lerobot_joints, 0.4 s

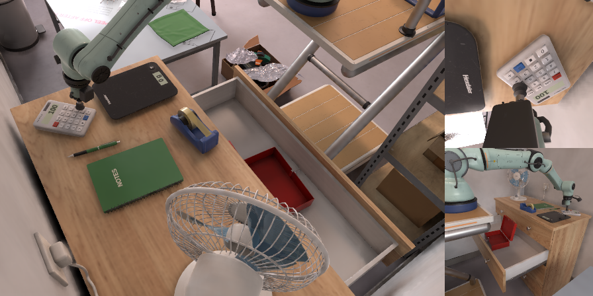R joints 3 80 15 42 -22 49 -102, 1060 -114 361, 19 -4 -98, 90 39 16, 0. Camera 1136 644 1127, -36 -46 -81, -83 56 6
{"j1.pos": 3.5, "j2.pos": 79.6, "j3.pos": 14.8, "j4.pos": 42.3, "j5.pos": -22.2, "j6.pos": 49.0, "j7.pos": -101.9, "grip.pos": 0}

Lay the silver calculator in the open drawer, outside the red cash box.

{"j1.pos": 3.0, "j2.pos": 85.2, "j3.pos": 17.1, "j4.pos": 33.4, "j5.pos": -24.1, "j6.pos": 54.4, "j7.pos": -103.3, "grip.pos": 0}
